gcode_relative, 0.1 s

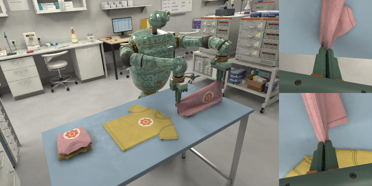R 610 -197 96, 0 0 -100, 99 -12 0, 3. L 650 97 158, -1 1 -100, -99 13 1, 3. Base. Camera 1318 -837 606, -79 44 -43, 51 86 -7

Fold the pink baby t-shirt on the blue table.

T1 G91 G1 X2.6 Y-1.2 Z1.9 A-0.3 B-0.2 C0.5 S0.6
T2 G91 G1 X1.0 Y-1.5 Z3.7 A-0.1 B0.1 C0.5 S0.0
